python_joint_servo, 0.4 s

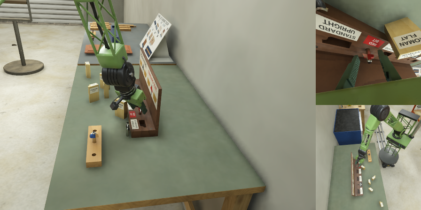R joints 14 43 118 -27 -14 16, 868 -169 57, 53 -1 -85, 2 100 0, 50. Torso joints 688. Camera 136 -707 601, 74 45 -49, 55 -83 7
arm.servo_j([0.239, 0.751, 2.059, -0.476, -0.249, 0.278])
arm.gripper.move(0.050)
torso.move(0.688)

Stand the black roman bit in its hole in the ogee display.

arm.servo_j([0.232, 0.665, 2.133, -0.202, -0.198, 0.129])
